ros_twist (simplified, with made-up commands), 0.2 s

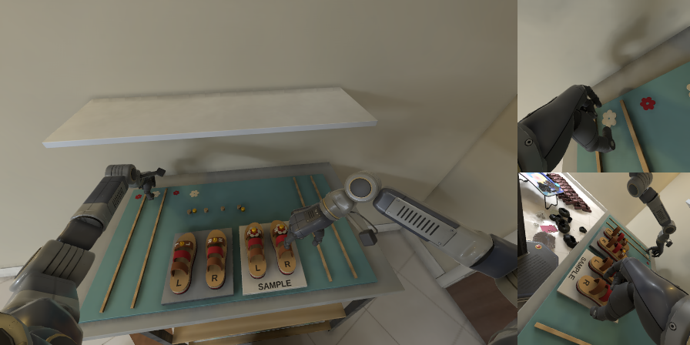R 399 -100 139, 0 0 -100, -17 99 0, 43, tips 15 7 125, 15 87 125, 7 43 74, -10 40 66, -22 39 59. L 660 475 29, 0 0 -100, -95 -32 0, 27, tips 16 -18 107, 16 -76 107, 6 -43 74, -10 -40 66, -21 -39 60. Base. Camera 117 5 669, 73 4 -68, 5 -100 0

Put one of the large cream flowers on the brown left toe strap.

right_twist: {linear: {x: 0.000, y: 0.000, z: 0.000}, angular: {x: 0.00, y: 0.00, z: 0.00}}
right_gripper: {position: 0.043}
right_thumb: {thumb_x: 0.000, thumb_y: 0.000, thumb_z: 0.000}
right_index: {index_x: 0.000, index_y: 0.000, index_z: 0.000}
right_middle: {middle_x: 0.000, middle_y: 0.000, middle_z: 0.000}
right_ring: {ring_x: 0.000, ring_y: 0.000, ring_z: 0.000}
right_little: {little_x: 0.000, little_y: 0.000, little_z: 0.000}
left_twist: {linear: {x: -0.002, y: 0.000, z: -0.064}, angular: {x: 0.00, y: 0.00, z: 0.00}}
left_gripper: {position: 0.025}
left_thumb: {thumb_x: 0.002, thumb_y: -0.013, thumb_z: 0.000}
left_index: {index_x: 0.003, index_y: 0.010, index_z: 0.000}
left_middle: {middle_x: 0.000, middle_y: 0.000, middle_z: 0.000}
left_ring: {ring_x: 0.000, ring_y: 0.000, ring_z: 0.000}
left_little: {little_x: 0.000, little_y: 0.000, little_z: 0.000}
cmd_vel: {linear: {x: 0.000, y: 0.000}, angular: {z: 0.00}}
